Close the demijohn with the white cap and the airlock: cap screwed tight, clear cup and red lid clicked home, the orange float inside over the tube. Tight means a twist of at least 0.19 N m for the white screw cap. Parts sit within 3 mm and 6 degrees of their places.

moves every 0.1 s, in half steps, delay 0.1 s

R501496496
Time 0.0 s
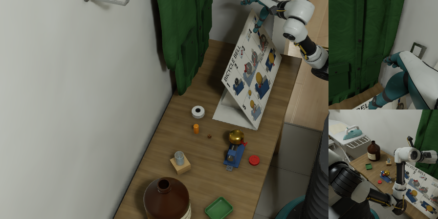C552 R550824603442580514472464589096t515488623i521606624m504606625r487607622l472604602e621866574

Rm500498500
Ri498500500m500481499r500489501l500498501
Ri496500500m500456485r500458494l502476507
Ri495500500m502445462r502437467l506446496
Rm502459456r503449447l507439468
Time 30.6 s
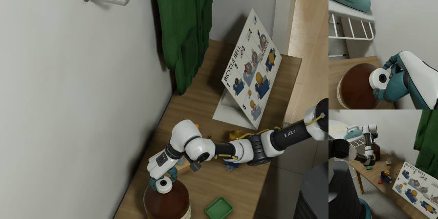C552 R467868457501600499406501467031t515515624i516579625m506544569r491540561l480539555e548869486

R502498499502596499500
R502498501502602499500m500500497r499501498l500501498
R504498499502610499500
R504498499504612499500t500510499i500490499
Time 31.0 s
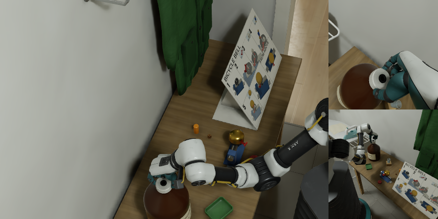C552 R467868457500600498406501533031t516515625i516578625m506544565r490540558l479539553e550872464

R504498499504600499500t500503500i500496500m500500501r501500500l500499501
R504496499504576499500t500499500i500501500r501499501
R504496501502520499500t500496500i500503500
R502498501500464500500t500495500i500504500m500500501
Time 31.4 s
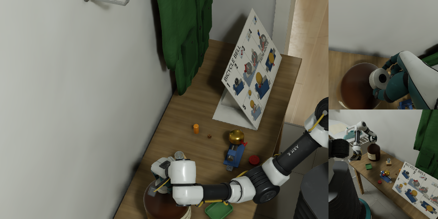C552 R467868457500600500441500581033t515514625i516580626m506544566r491540558l479539553e547865451

R502498501500418500500t500495500i500505500m500500504r500500502l501500502
R502496499500394500500t500497500i500503500m500500506r499501505
R502494499501388502500i499501500m500500506r499500505l500501504
R501494498499392502500m500500504r499501503l500500503
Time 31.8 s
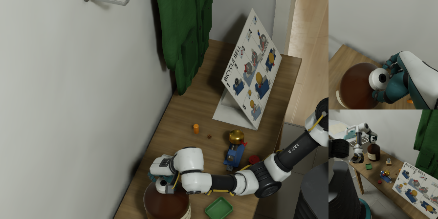C552 R467868457501600500408501538040t515509625i516585626m506543570r491540562l479539555e549870458

R503496497498398501500m500500503r500500502l500500503
R503496497498404501500r500500502
R504494499498406501500r500500502l500500502
R504494499498406501500
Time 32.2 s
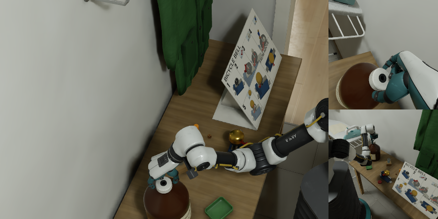C552 R467868457500600501404501471040t515509625i515584626m506543574r490540565l479539559e549871478

R504494499498402501500
R501496498498398499500
R501496498498398499500
R501494498498404501500t500504500i500496500
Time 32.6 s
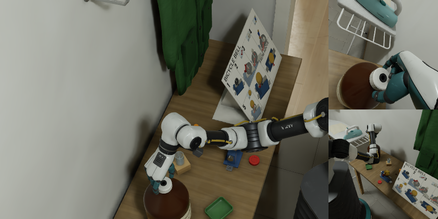C552 R467869457501600501443501418040t515509625i515584626m506543574r490540566l479539560e544864495

R502494499498414501500
R502494499498428501500t500504500i500496500
R504494499498456499500t500503500i500495500
Rt500503500
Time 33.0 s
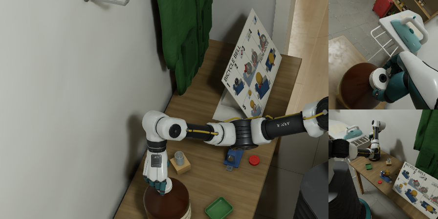C552 R467868457500600500495500400034t515513625i515581626m506543574r490540566l479539560e536855493

R504496499500498500500t500503500i501500500
Ri501496500
Rt500507499i501491499m500500498r500500498l500501498
R502496499500514500500t500512499i501485498m500500497r500500497l501500497
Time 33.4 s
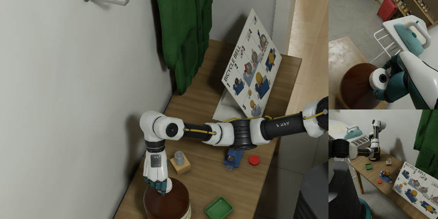C552 R467868457500600500498500400033t515514625i515580626m506543574r490540566l479539560e535854492

R502496499500538500500m500500497l501501497
R502496501500564500500t501514498i501485498m500500497r500500497l501501497
R502496501500582500500m500500497r500500497
R502496499500594500500t502513498m500500497l500500498
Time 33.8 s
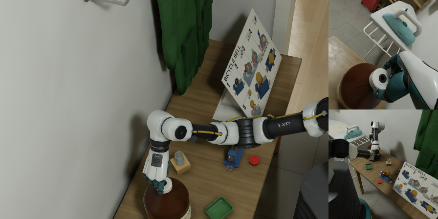C552 R467868457501600500469500405031t514515624i515579626m506544570r490540562l479540556e539857495

R502496499501600502500m500500497r500500497l500500498
R504496499501600502500
R504496499502598499500m500500497r500501497l500501498
R502496499502596499500
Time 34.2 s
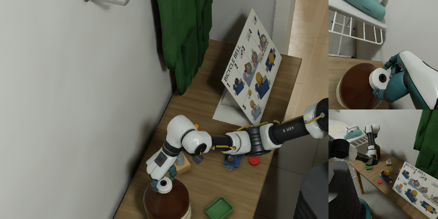C552 R467868457500600499416500445031t515515624i515579626m506544567r490540559l479540553e546867493

R502496499502594499500m500500497r500501498l500501498
R504496499502596499500
R504496499502598499500
R504496499502604499500m500501499r499501499
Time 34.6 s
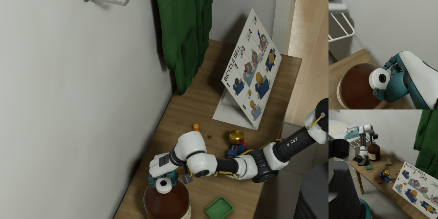C552 R467869457500600499400500508031t516515624i515578626m506544564r490541557l478541551e550872472

R504496499504612499500
R504496499504608499500t500507499i501493499r500501500
R504496499502592499500t499500500i500501500m500499501r501499500
R502496499502548499500t500498500i500502500
